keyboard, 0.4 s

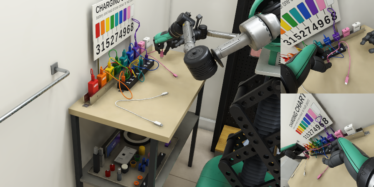R 192 634 1626, -39 21 -90, -92 0 40, 14, tips 15 26 124, 15 67 125, 7 43 74, -10 40 66, -21 39 59. L 127 616 1478, 4 97 22, 93 4 -36, 3, tips 15 -34 124, 16 -58 125, 6 -45 63, -10 -42 56, -22 -42 51. Base. Camera 744, 2 50 87, 100 -4 0

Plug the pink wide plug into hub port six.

L> a59 r6 w11 i7 e2 l3 x3
